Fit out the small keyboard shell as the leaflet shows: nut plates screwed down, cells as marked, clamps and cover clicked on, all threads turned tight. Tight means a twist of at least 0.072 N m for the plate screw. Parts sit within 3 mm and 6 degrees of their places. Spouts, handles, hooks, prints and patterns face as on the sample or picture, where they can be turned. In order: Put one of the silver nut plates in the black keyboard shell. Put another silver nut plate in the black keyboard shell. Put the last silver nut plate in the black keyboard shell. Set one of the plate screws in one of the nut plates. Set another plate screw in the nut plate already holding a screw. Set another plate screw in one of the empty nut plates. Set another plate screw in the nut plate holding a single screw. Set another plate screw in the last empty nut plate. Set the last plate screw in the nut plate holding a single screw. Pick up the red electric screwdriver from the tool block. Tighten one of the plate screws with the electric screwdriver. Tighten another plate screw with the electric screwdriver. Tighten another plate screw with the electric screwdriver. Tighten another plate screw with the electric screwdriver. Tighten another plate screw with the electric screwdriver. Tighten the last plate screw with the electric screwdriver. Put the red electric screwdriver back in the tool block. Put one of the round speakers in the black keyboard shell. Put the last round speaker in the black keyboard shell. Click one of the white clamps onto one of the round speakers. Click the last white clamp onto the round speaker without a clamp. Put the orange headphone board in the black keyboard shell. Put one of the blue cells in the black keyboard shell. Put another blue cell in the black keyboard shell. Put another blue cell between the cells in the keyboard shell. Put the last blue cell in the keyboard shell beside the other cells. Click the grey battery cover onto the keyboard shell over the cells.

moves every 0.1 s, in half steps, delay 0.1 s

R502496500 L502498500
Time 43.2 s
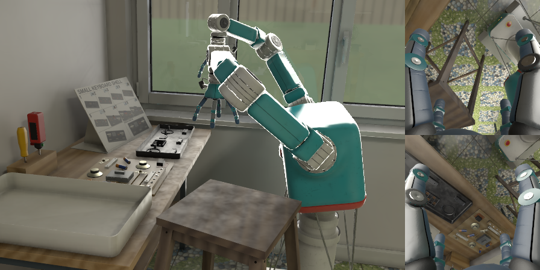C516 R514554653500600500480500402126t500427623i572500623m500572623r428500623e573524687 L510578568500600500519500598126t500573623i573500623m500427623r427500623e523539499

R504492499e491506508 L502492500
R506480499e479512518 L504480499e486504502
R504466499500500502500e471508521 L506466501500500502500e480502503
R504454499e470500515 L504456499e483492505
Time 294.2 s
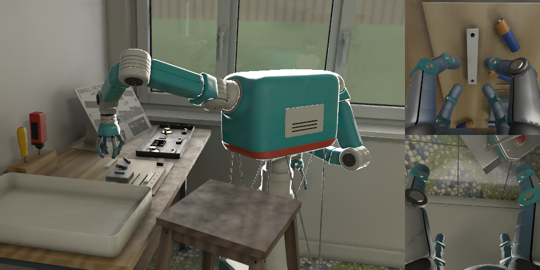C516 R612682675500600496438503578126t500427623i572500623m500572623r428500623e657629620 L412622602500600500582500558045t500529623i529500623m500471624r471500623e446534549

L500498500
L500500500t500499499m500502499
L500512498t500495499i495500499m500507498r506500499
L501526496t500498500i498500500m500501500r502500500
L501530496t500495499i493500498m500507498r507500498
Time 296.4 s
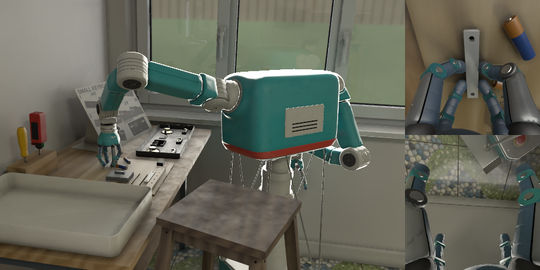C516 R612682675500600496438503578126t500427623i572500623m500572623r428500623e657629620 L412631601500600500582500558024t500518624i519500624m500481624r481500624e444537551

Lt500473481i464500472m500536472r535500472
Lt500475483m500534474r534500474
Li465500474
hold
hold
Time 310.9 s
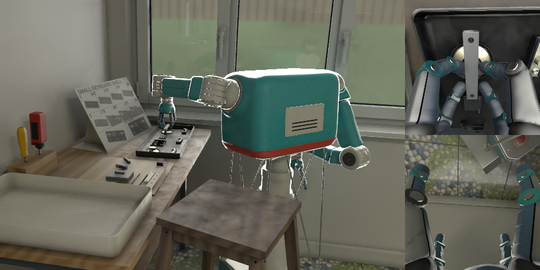C516 R612682675500600496438503578126t500427623i572500623m500572623r428500623e657628620 L457627720500600500580500560032t500523622i523500622m500477622r478500622e460564649

hold
hold
hold
L500478498
L500456498
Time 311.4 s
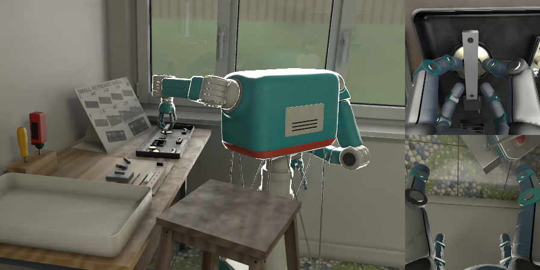C516 R612682675500600496438503578126t500427623i572500623m500572623r428500623e657628620 L457626720500600500580500560038t500526623i526500623m500474623r474500623e460564648

L500450500
L500460500
L500476500
L500490498
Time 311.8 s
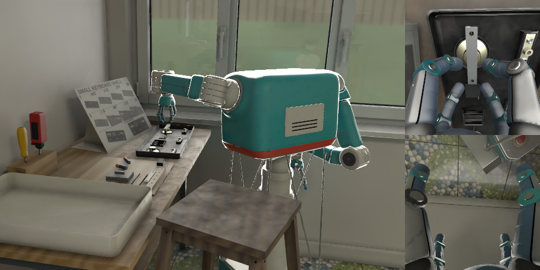C516 R612682675500600496438503578126t500427623i572500623m500572623r428500623e657628620 L457618720500600500580500560038t500526623i526500623m500474623r474500623e459560648

hold
hold
B499500501
B494500511
B485500527
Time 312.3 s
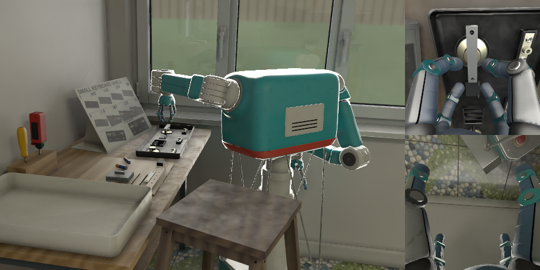C516 R612682675500600496438503578126t500427623i572500623m500572623r428500623e657628620 L457618720500600500580500560038t500526623i526500623m500474623r474500623e459559648

L501494494 B477500541
B476501545
R500498500 L500498498500498500500 B481502540
B491503526
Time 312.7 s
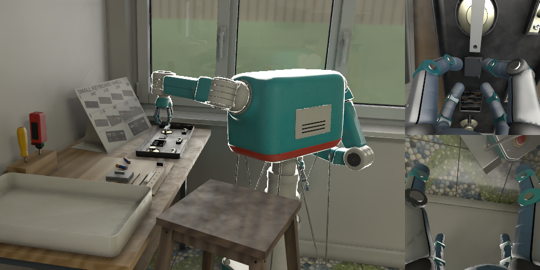C516 R612682670500600496431503573126t500427623i572500623m500572623r428500623e661628620 L454617703500600500575500566038t500526623i526500623m500474623r474500623e461559632

L500500502
hold
L504496499500502500500
L504494497
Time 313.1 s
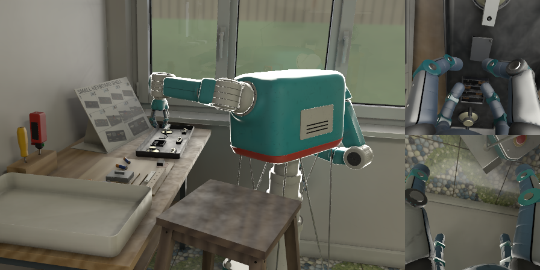C516 R610682671501600496428503570126t500427623i572500623m500572623r428500623e662628622 L450618696500600500571500570038t500526623i526500623m500474623r474500623e462559624

hold
hold
hold
hold
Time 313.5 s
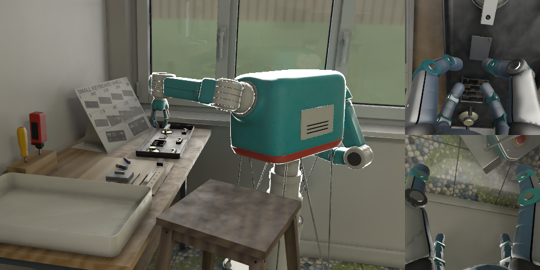C516 R610682671500600496428503569126t500427623i572500623m500572623r428500623e662628623 L450618695500600500572500570038t500526623i526500623m500474623r474500623e462559625

hold
L500498478 B500500500
L499498449500502500500
L497500421
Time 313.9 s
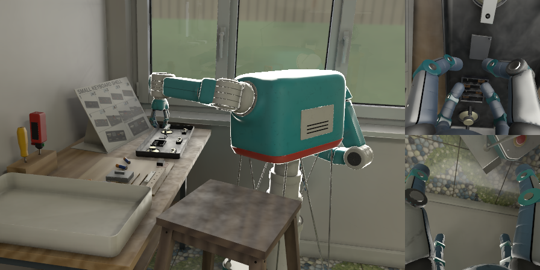C516 R610682671500600496428503569126t500427623i572500623m500572623r428500623e662628623 L451618694500600500572500570038t500526623i526500623m500474623r474500623e460559623

L500502405500504498500
L500502396
L500502394500504500500
L502502394500504500500
